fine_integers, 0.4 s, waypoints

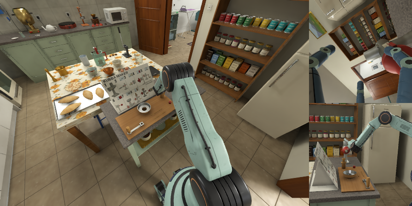R 583 -371 230, 19 -98 -1, 85 17 -49, 118, tips 0 -68 147, 55 34 147, -59 34 147. Base. Camera 41 173 731, 59 -31 -75, -47 -88 0
58283,-37131,23023,7506,16237,-14376,11830,0,-6840,14673,5498,3385,14707,-5942,3405,14662,0,0,0

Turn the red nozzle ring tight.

61870,-36769,18023,7089,16444,-14553,11932,0,-6928,14678,5932,3217,14712,-5889,3466,14648,1,-1,0
